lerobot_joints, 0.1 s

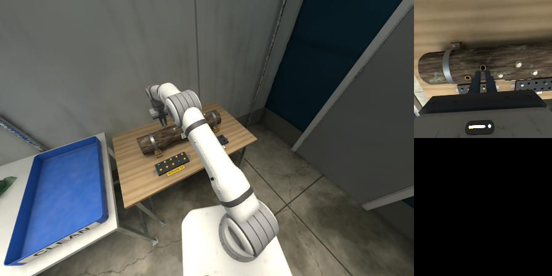R joints -26 57 57 0 67 4, 701 306 188, 0 0 -100, 36 -93 0, 11. Torso joints 503. Camera 1 138 793, 66 -11 -75, -16 -99 0
{"j1.pos": -25.6, "j2.pos": 56.5, "j3.pos": 56.6, "j4.pos": -0.2, "j5.pos": 66.7, "j6.pos": 4.5, "grip.pos": 10, "t1.pos": 503.3}

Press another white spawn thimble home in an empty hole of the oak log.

{"j1.pos": -25.6, "j2.pos": 57.3, "j3.pos": 56.8, "j4.pos": -0.2, "j5.pos": 65.7, "j6.pos": 4.5, "grip.pos": 8, "t1.pos": 503.3}
